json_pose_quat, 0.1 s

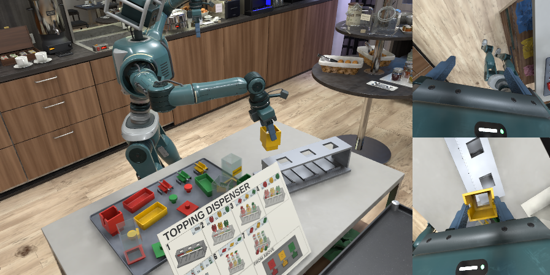R 511 -493 234, 29 6 -96, 19 -98 0, 56. L 298 289 432, 0 0 -100, 0 -100 0, 110. Base. Camera 255 -1517 831, 2 86 -50, 100 -6 -6
{"right": {"position": [0.511, -0.493, 0.234], "rotation": [0.016, -0.984, -0.097, -0.149], "gripper": 0.056}, "left": {"position": [0.298, 0.289, 0.432], "rotation": [0.001, -1.000, -0.001, -0.002], "gripper": 0.110}, "base": [0.000, 0.000, 0.000]}

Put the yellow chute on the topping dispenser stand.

{"right": {"position": [0.513, -0.491, 0.234], "rotation": [0.015, -0.984, -0.096, -0.147], "gripper": 0.051}, "left": {"position": [0.300, 0.291, 0.430], "rotation": [0.000, -1.000, -0.001, 0.000]}, "base": [0.033, 0.025, -0.034]}
